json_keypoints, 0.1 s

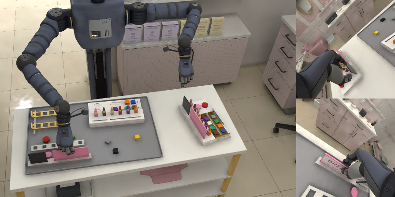R 717 -233 83, 1 0 -100, 100 -4 1, 1, tips 15 38 124, 24 54 125, 6 54 126, -10 41 62, -21 39 56. L 460 390 197, 1 0 -100, -100 10 -1, 21, tips 15 -22 124, 15 -72 125, 6 -43 74, -10 -40 66, -21 -39 60. Base. Camera 1764 -155 1468, -68 19 -71, 22 97 5
{"right": {"points": [716.8, -232.9, 203.5, 706.8, -232.9, 83.4, 728.1, -233.6, 83.6], "thumb": [15.1, 37.9, 124.3], "index": [23.9, 54.4, 124.9], "middle": [6.1, 53.9, 125.8], "ring": [-9.6, 40.6, 61.9], "little": [-20.6, 39.1, 56.3]}, "left": {"points": [459.6, 389.9, 317.5, 440.0, 391.8, 197.4, 480.4, 387.7, 197.6], "thumb": [14.7, -22.0, 124.2], "index": [15.0, -71.8, 125.4], "middle": [6.2, -43.5, 73.7], "ring": [-9.8, -40.4, 66.0], "little": [-21.0, -38.8, 59.8]}, "base": [0.0, 0.0, 0.000]}

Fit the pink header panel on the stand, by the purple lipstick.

{"right": {"points": [716.9, -232.8, 216.0, 707.7, -232.7, 96.0, 727.7, -233.5, 96.1], "thumb": [16.1, 46.6, 121.3], "index": [23.4, 52.0, 123.9], "middle": [5.5, 49.0, 123.5], "ring": [-9.6, 40.6, 59.3], "little": [-20.4, 39.1, 54.9]}, "left": {"points": [459.5, 389.8, 317.5, 439.7, 391.8, 197.4, 480.5, 387.7, 197.6], "thumb": [14.9, -22.3, 124.2], "index": [14.9, -70.7, 125.4], "middle": [6.1, -43.7, 74.0], "ring": [-9.9, -40.1, 65.3], "little": [-20.7, -38.8, 59.8]}}
